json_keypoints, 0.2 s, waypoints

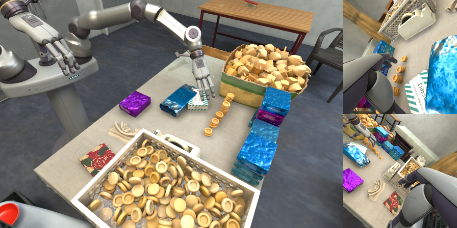R 503 0 331, 0 0 -100, 89 46 0, 106, tips 16 -12 136, 28 115 137, 6 116 138, -18 116 134. L 685 523 104, 17 21 -96, -86 51 -5, 106, tips 17 34 121, 31 -137 122, 6 -138 123, -20 -138 119. Camera 1157 -66 657, -54 46 -70, 62 78 4
{"right": {"points": [503.3, -0.3, 451.4, 447.7, -29.3, 331.3, 559.0, 28.9, 331.4], "thumb": [16.4, -12.1, 135.7], "index": [28.4, 114.7, 137.3], "middle": [5.5, 115.8, 137.9], "ring": [-17.6, 115.8, 133.9]}, "left": {"points": [664.4, 498.0, 219.2, 631.3, 554.6, 100.7, 739.1, 490.6, 106.5], "thumb": [17.0, 34.4, 120.8], "index": [30.9, -136.8, 122.2], "middle": [5.5, -137.8, 122.6], "ring": [-19.9, -138.0, 118.9]}}

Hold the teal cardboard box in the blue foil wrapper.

{"right": {"points": [503.3, -0.2, 451.4, 447.7, -29.3, 331.4, 559.0, 28.8, 331.5]}, "left": {"points": [652.0, 523.0, 205.7, 624.4, 589.2, 90.7, 724.8, 513.6, 91.8], "thumb": [17.1, 34.4, 120.7], "index": [30.5, -136.5, 122.3], "ring": [-20.1, -138.0, 118.8]}}
